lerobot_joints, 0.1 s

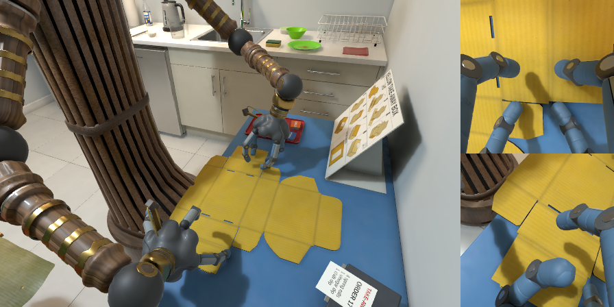R joints 77 45 -84 68 93 -101 -1, 524 -411 831, -23 75 -62, 95 3 -31, 195, tips 0 -118 177, 45 0 179, -2 117 175, 26 0 113. L joints 27 44 -82 80 65 -87 3, 598 -22 811, -26 -25 -93, -68 73 -1, 65, tips 0 42 179, 42 0 179, 0 -42 179, -42 -1 178. Torso joints 453. Base. Camera 802 -721 1408, -33 71 -62, 92 39 -3
{"right_j1.pos": 77.0, "right_j2.pos": 45.0, "right_j3.pos": -83.6, "right_j4.pos": 67.8, "right_j5.pos": 92.9, "right_j6.pos": -101.0, "right_j7.pos": -1.0, "right_grip.pos": 100, "right_thumb_x.pos": 0.0, "right_thumb_y.pos": -117.6, "right_thumb_z.pos": 176.7, "right_index_x.pos": 44.8, "right_index_y.pos": 0.0, "right_index_z.pos": 178.8, "right_middle_x.pos": -2.5, "right_middle_y.pos": 117.4, "right_middle_z.pos": 175.3, "right_ring_x.pos": 26.1, "right_ring_y.pos": 0.0, "right_ring_z.pos": 113.3, "left_j1.pos": 27.0, "left_j2.pos": 44.5, "left_j3.pos": -81.7, "left_j4.pos": 80.3, "left_j5.pos": 64.6, "left_j6.pos": -87.1, "left_j7.pos": 2.5, "left_grip.pos": 33, "left_thumb_x.pos": 0.0, "left_thumb_y.pos": 42.1, "left_thumb_z.pos": 178.7, "left_index_x.pos": 42.2, "left_index_y.pos": 0.0, "left_index_z.pos": 179.1, "left_middle_x.pos": 0.0, "left_middle_y.pos": -42.2, "left_middle_z.pos": 179.1, "left_ring_x.pos": -42.3, "left_ring_y.pos": -1.3, "left_ring_z.pos": 178.4, "t1.pos": 452.9, "forward.pos": 0.0, "left.pos": 0.0, "turn_left.pos": 0.0}

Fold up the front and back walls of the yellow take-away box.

{"right_j1.pos": 78.6, "right_j2.pos": 44.6, "right_j3.pos": -84.7, "right_j4.pos": 69.2, "right_j5.pos": 92.6, "right_j6.pos": -102.3, "right_j7.pos": 0.3, "right_grip.pos": 100, "right_thumb_x.pos": 0.0, "right_thumb_y.pos": -118.0, "right_thumb_z.pos": 176.9, "right_index_x.pos": 45.6, "right_index_y.pos": 0.0, "right_index_z.pos": 178.7, "right_middle_x.pos": -9.2, "right_middle_y.pos": 109.9, "right_middle_z.pos": 177.6, "right_ring_x.pos": 26.1, "right_ring_y.pos": 0.0, "right_ring_z.pos": 113.0, "left_j1.pos": 29.1, "left_j2.pos": 44.1, "left_j3.pos": -83.5, "left_j4.pos": 84.4, "left_j5.pos": 64.4, "left_j6.pos": -87.9, "left_j7.pos": 5.4, "left_grip.pos": 33, "left_thumb_x.pos": 0.0, "left_thumb_y.pos": 42.8, "left_thumb_z.pos": 178.1, "left_index_x.pos": 42.4, "left_index_y.pos": 0.0, "left_index_z.pos": 178.4, "left_middle_x.pos": 0.0, "left_middle_y.pos": -42.4, "left_middle_z.pos": 178.3, "left_ring_x.pos": -46.1, "left_ring_y.pos": 0.0, "left_ring_z.pos": 180.0, "t1.pos": 453.0, "forward.pos": -0.1, "left.pos": 0.0, "turn_left.pos": 0.0}
